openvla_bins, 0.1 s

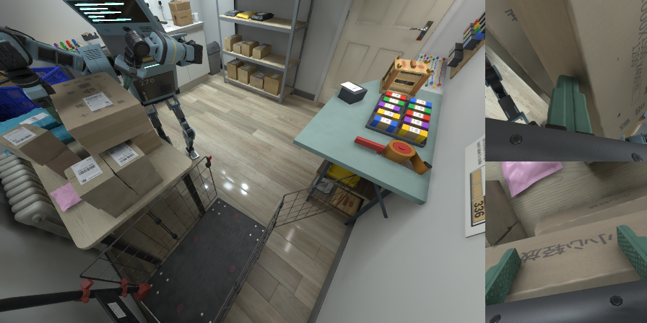R -751 -194 688, -7 64 77, -70 -58 42, 104. L -551 -354 808, -60 59 54, -79 -30 -53, 0. Base. Camera 1490, -2 -64 -77

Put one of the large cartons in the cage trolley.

128 128 128 128 128 128 241 128 128 128 128 128 128 0 129 128 128
